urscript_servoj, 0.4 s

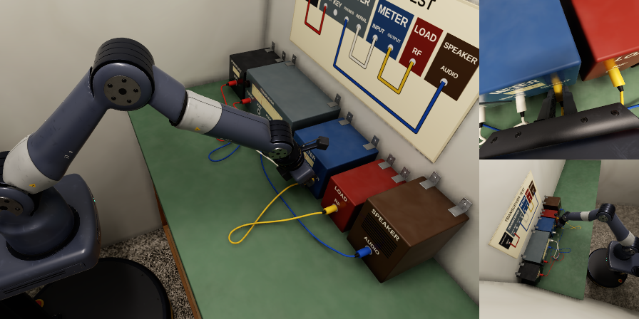R joints 14 53 64 15 32 -25, 724 -136 58, 54 0 -84, 0 -100 0, 16. Torso joints 510. Base. Camera 293 -584 730, 31 62 -72, 91 -41 4
servoj([0.2466, 0.9303, 1.1140, 0.2569, 0.5521, -0.4296])
rq_move(219)
set_torso([0.510])
set_base([0.000, 0.000, 0.0000])

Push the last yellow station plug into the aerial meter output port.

servoj([0.2490, 0.9244, 1.1227, 0.2596, 0.5542, -0.4326])
rq_move(184)
set_base([0.000, 0.000, 0.0001])
